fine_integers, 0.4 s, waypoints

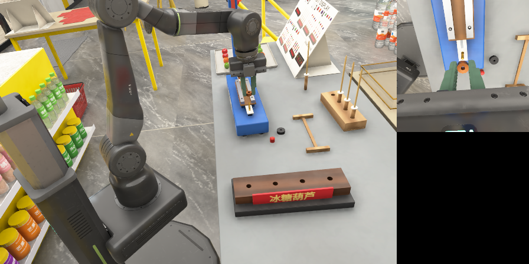R 478 -174 147, 0 0 -100, 72 -69 0, 19. Base. Camera -206 -726 664, 50 63 -60, 70 -70 -15
47796,-17361,14650,28893,12316,51,1868,0,0,0

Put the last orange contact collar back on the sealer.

47760,-17293,13218,28878,12313,53,0,0,-1,0
